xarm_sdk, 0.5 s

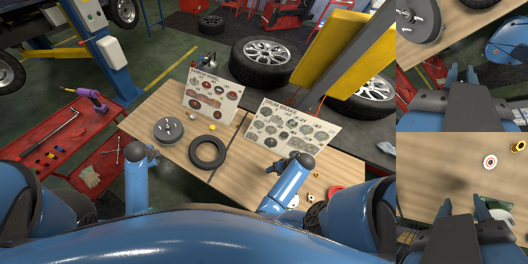R 351 -414 93, 10 11 -99, -14 -98 -12, 53. L 355 221 219, 26 -1 -97, -90 -36 -23, 23. Base. Camera 100 2 892, 53 2 -85, 3 -100 0
right.set_servo_cartesian([350.7, -413.8, 93.0, -172.8, -4.5, -8.7])
right.set_gripper_position(480)
left.set_servo_cartesian([355.4, 221.3, 218.9, -166.4, -5.8, -69.4])
left.set_gripper_position(209)
base.move(0.0, 0.0, 0.0)

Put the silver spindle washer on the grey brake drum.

right.set_servo_cartesian([308.0, -502.3, 81.7, -175.6, -1.8, -17.2])
left.set_servo_cartesian([355.2, 221.5, 219.0, -166.4, -5.8, -69.4])
base.move(0.1, 0.0, 0.0)
